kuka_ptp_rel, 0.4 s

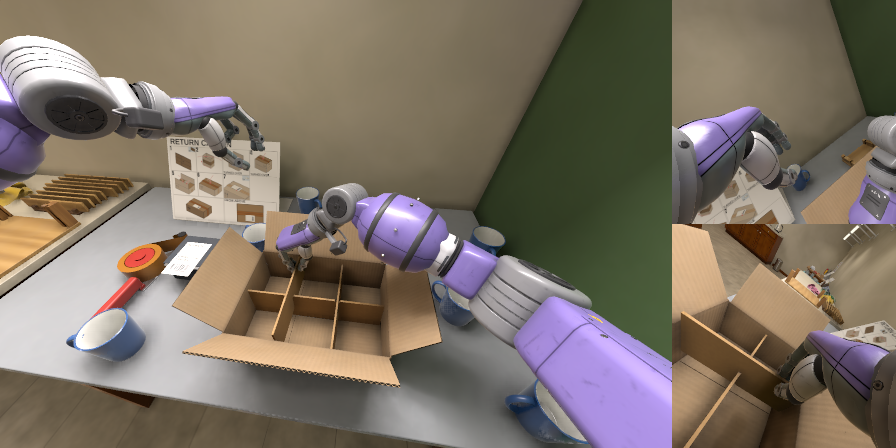R joints 87 7 -71 76 79 -62 -33, 489 150 905, 2 5 -100, 0 100 5, 0, tips 15 37 124, 23 51 126, 6 51 125, -10 44 56. L joints 127 77 -88 120 72 -42 40, 537 221 1163, 36 -28 -89, -88 23 -42, 30, tips 15 -24 124, 23 -69 125, 7 -69 125, -10 -40 66. Torso joints 446. Base. Head 7 41. Camera 163 11 1338, 75 10 -66, 13 -99 0

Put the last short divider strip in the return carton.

R: PTP_REL {A1 -0.19, A2 -0.17, A3 -1.42, A4 -1.54, A5 1.15, A6 1.39, A7 -1.11}
R: SET_thumb({thumb_x -1.3, thumb_y -0.8, thumb_z -0.1})
R: SET_middle({middle_x 0.6, middle_y 0.9, middle_z 0.9})
L: PTP_REL {A1 -0.13, A2 -0.01, A3 -0.09, A4 -0.01, A5 -0.12, A6 0.10, A7 0.06}
L: GRIP(30.1)
